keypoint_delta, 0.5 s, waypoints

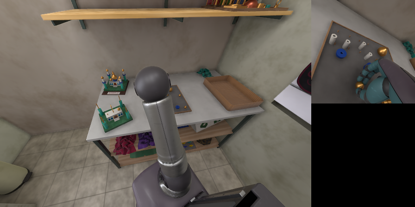R 25 602 620, 0 100 0, 25 0 97, 13, tips 15 32 124, 24 59 125, 6 60 125, -10 40 62, -21 40 55. Base. Camera 1466, 0 71 71, 100 0 0

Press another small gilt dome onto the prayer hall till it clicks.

R417447465511500512491500489t501511497i498495499m499495498r500501496l500501496 B500500500
